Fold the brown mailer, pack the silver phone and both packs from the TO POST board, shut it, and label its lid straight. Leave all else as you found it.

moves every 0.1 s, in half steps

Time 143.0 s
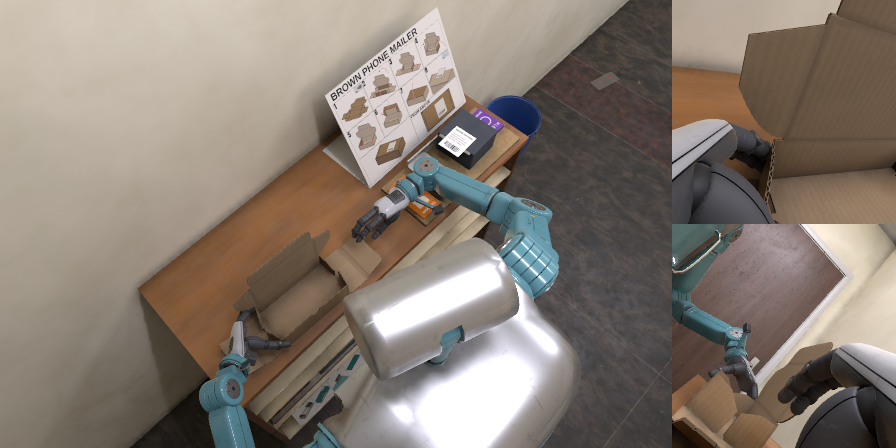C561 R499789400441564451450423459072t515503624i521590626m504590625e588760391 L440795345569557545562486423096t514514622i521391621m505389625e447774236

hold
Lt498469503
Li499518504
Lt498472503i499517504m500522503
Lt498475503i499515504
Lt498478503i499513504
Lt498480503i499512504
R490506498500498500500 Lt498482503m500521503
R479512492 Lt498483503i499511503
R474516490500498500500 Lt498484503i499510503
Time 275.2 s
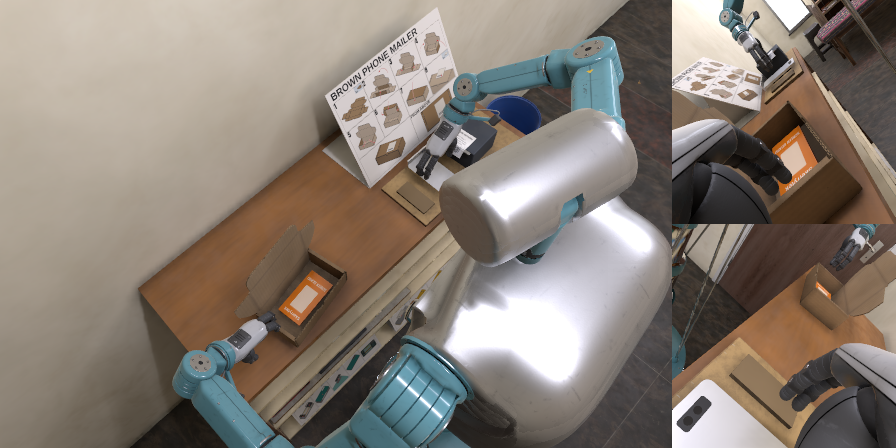C561 R547785449500600500427500432081t515499625i521595626m504595625e614695443 L439782332512598516444520420063t515492624i521415626m504415625e468738259

R501542498e483512502
R502544501
R499534502
R501526498
R500520500
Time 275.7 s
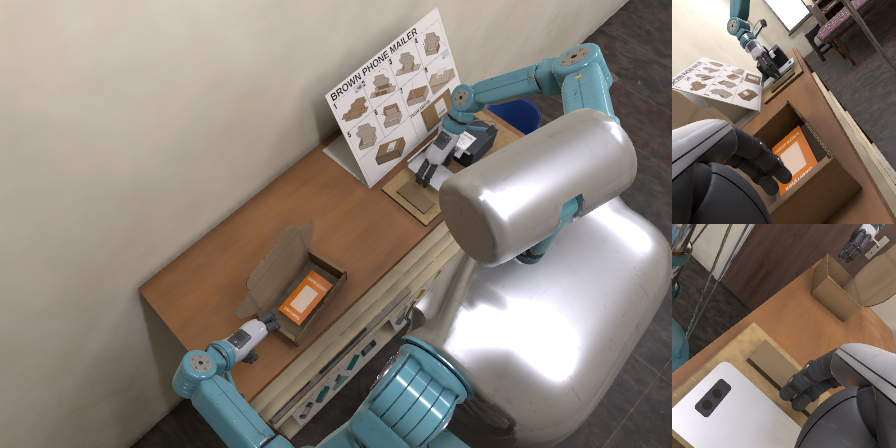C561 R547795449500600500427500432081t515499625i521595626m504595625e609700443 L439782332512598516444520420063t515492624i521415626m504415625e468738259

R500518500
hold
R500504500
hold
hold
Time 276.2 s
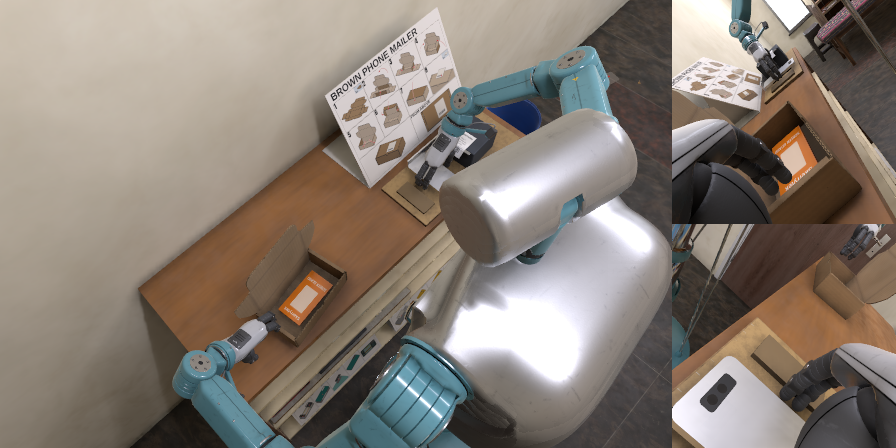C561 R547796449500600500427500432081t515499625i521595626m504595625e608701443 L439782332512598516444520420063t515492624i521415626m504415625e468738259

hold
hold
hold
R503498499
hold
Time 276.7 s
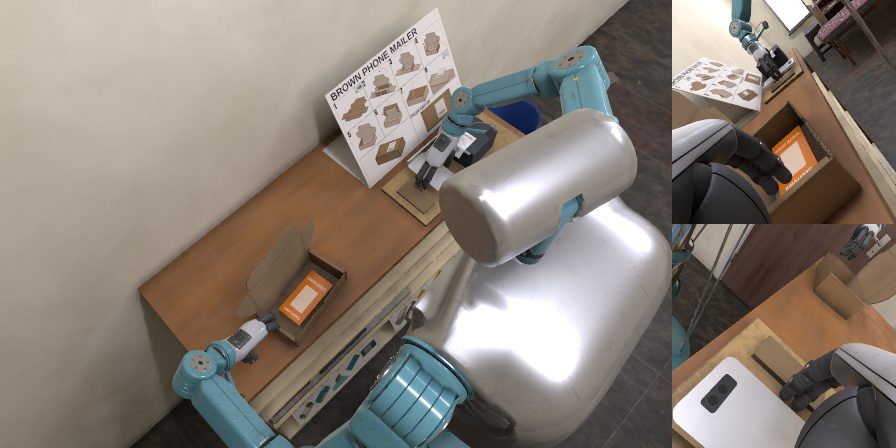C561 R547796449500600500427500432081t515499625i521595626m504595625e609701443 L439782332512598516444520420063t515492624i521415626m504415625e468738259

R502500501
hold
hold
hold
Rt500503500i500497500m500496500
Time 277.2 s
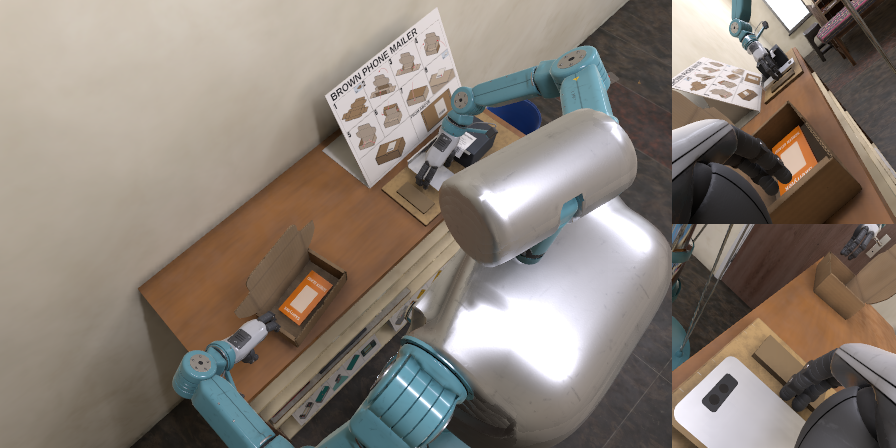C561 R548796449500600500427500432081t515499625i521595626m504595625e609701443 L439782332512598516444520420063t515492624i521415626m504415625e468738259

Rt500508500i500491500m500490500
Rt500511500i500489500m500488500
Rt500501500i501500500m500499500
Rt500511500i500495500m500498499
R500500500t501526498i500486500m500494499
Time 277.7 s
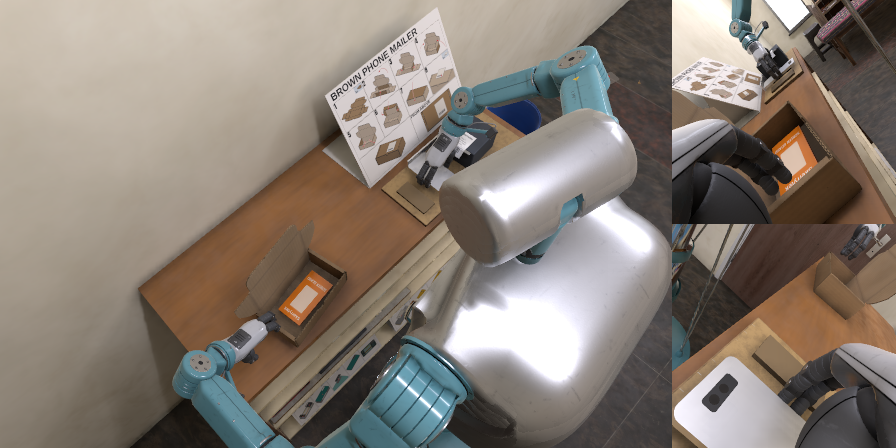C561 R548796449500600500427500432067t515506625i521588626m504588625e609701443 L439782332512598516444520420063t515492624i521415626m504415625e468738259

Rt502536495i499478498m500489498
Rt502534495m500488499
Rt502535494i499475497m500485498
hold
Rt502536493
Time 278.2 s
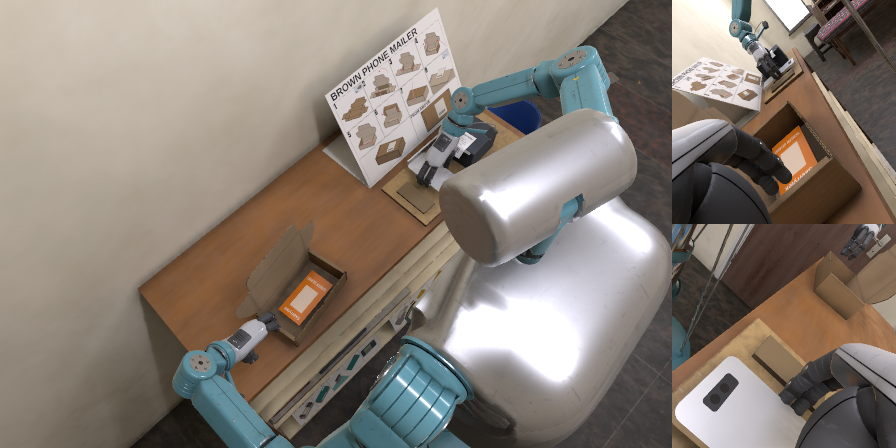C561 R547796449500600500427500432065t515507625i521587626m504587625e609701443 L439782332512598516444520420063t515492624i521415626m504415625e468738259

Ri500476497
hold
hold
R498496499t502534494i500477497m501487498
R496492495t502532495i500479498
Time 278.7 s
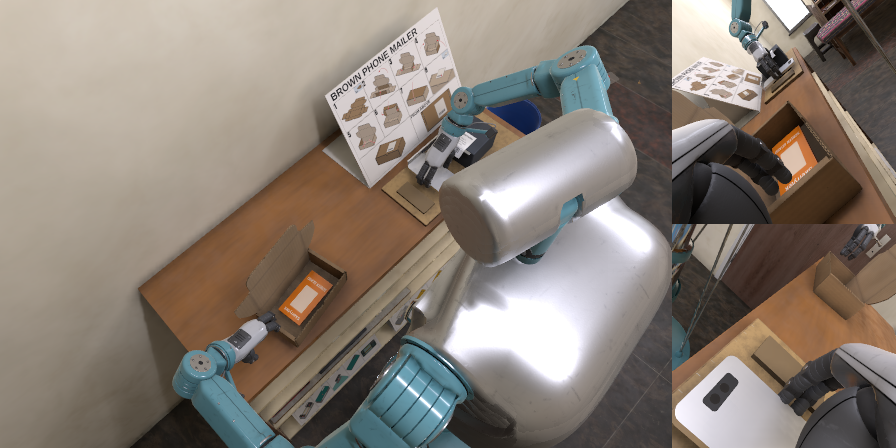C561 R547796449500600500427500432065t515507625i521586625m504587625e609701443 L439782332512598516444520420063t515492624i521415626m504415625e468738259

R492490491t501530496i499480498m500488499
R486490485t501528496i499482498
R479484481t502529496i499481498
R474476478t502530496
R473460475500502500500m500489498
